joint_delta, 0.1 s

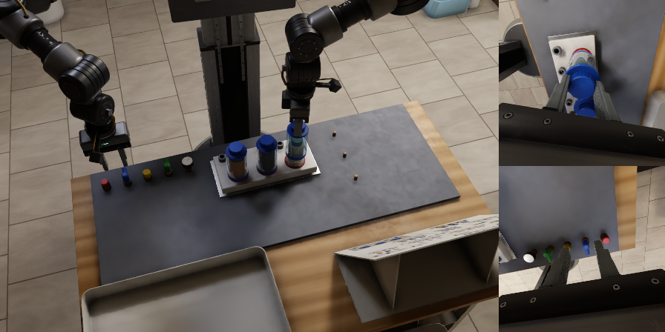R joints 108 47 -126 106 -66 6 -39, 496 -369 189, 0 0 -100, 10 -100 0, 38. L joints 103 15 -113 110 -68 6 79, 469 113 202, -1 0 -100, 97 -25 -1, 37. Torso joints 862. Base. Camera 1305 -131 1200, -59 8 -81, 16 99 -3

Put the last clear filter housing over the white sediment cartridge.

R503501501502498502501500 L482495483492515479495491 T497
